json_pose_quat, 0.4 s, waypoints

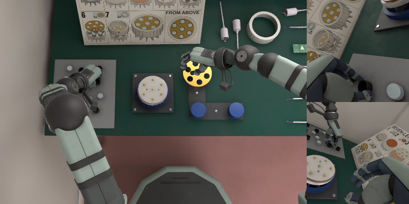R 534 20 131, -16 33 -93, 56 81 19, 17, tips 12 25 104, 20 55 105, 5 55 105, -9 34 55. L 532 328 16, 0 0 -100, -87 49 0, 10, tips 12 -24 104, 12 -56 105, 6 -37 61, -8 -34 55. Base. Camera 202 140 1106, 23 -1 -97, -1 -100 1
{"right": {"position": [0.534, 0.020, 0.131], "rotation": [0.124, -0.277, -0.943, -0.137], "gripper": 0.017, "thumb": [0.012, 0.025, 0.104], "index": [0.020, 0.055, 0.105], "middle": [0.005, 0.055, 0.105], "ring": [-0.009, 0.034, 0.055]}, "left": {"position": [0.532, 0.328, 0.016], "rotation": [0.001, 0.504, -0.864, -0.002], "gripper": 0.010, "thumb": [0.012, -0.024, 0.104], "index": [0.012, -0.056, 0.105], "middle": [0.006, -0.037, 0.061], "ring": [-0.008, -0.034, 0.055]}, "base": [0.000, 0.000, 0.000]}

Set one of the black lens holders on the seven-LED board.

{"right": {"gripper": 0.018, "thumb": [0.012, 0.024, 0.104], "middle": [0.005, 0.054, 0.105]}, "left": {"position": [0.529, 0.314, 0.046], "rotation": [0.001, 0.505, -0.863, -0.002], "gripper": 0.000, "thumb": [0.013, -0.028, 0.103], "index": [0.014, -0.051, 0.104], "middle": [0.006, -0.037, 0.058], "ring": [-0.008, -0.035, 0.051]}}
